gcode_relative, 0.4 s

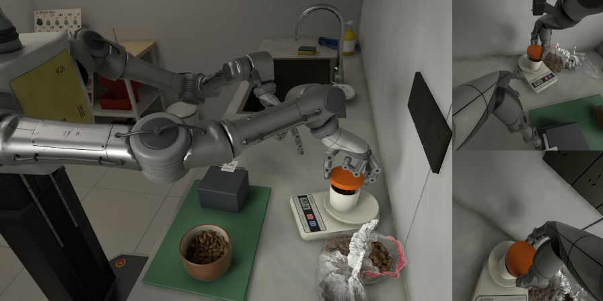R 840 19 138, -1 -1 -100, 99 -11 -1, 74, tips 11 5 134, 26 96 136, 7 95 135, -11 46 60. L 638 132 148, -33 -56 -76, -93 7 36, 85, tips 9 10 133, 28 -143 117, 5 -40 74, -10 -38 68. Base. Camera 703 -651 686, -20 80 -57, 98 17 -10

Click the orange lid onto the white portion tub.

T1 G91 G1 X0.0 Y0.0 Z-2.3 A-0.1 B0.3 C0.0 S59.4
T2 G91 G1 X-0.1 Y-0.6 Z0.2 A0.0 B0.0 C0.0 S85.3
